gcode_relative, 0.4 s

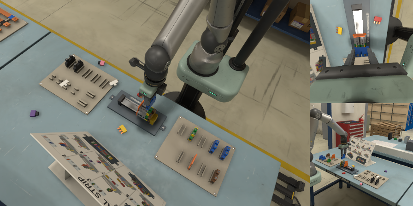R 425 -86 155, 0 0 -100, -100 0 0, 37. Base. Camera 816 75 840, -48 -17 -86, -51 85 12

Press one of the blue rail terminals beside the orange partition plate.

G91 G1 X4.8 Y-50.8 Z-28.1 A0.0 B0.0 C0.0 S0.4
